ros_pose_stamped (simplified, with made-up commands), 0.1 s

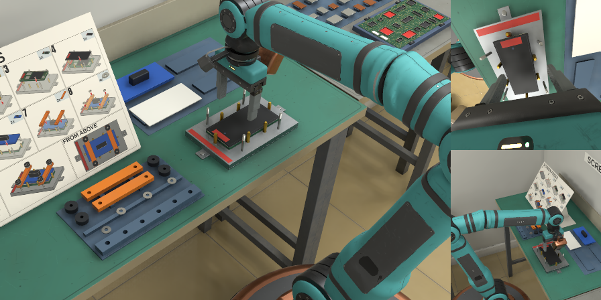R 420 21 70, 0 0 -100, 99 14 0, 84. Camera -451 742 984, 57 -46 -68, -58 -81 6
pose: {position: {x: 0.4202, y: 0.0209, z: 0.0703}, orientation: {x: 0.655, y: 0.756, z: 0.000, w: 0.001}}
gripper: {position: 0.0844}

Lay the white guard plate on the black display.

pose: {position: {x: 0.4696, y: 0.0524, z: 0.0850}, orientation: {x: 0.655, y: 0.756, z: 0.000, w: 0.000}}
